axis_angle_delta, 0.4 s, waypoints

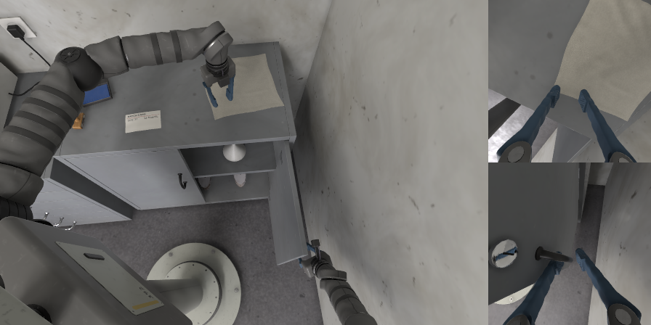R 464 -311 529, 27 47 -84, 87 -50 0, 27. L 657 210 917, 0 0 -100, 90 -44 0, 41. Camera 240 -189 1707, 31 23 -92, 58 -81 0

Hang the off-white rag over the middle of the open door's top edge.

right position: -2.2 -3.8 4.6
left position: 0.1 0.1 -4.6; rotation: 0.02 -0.10 -0.99 0.1
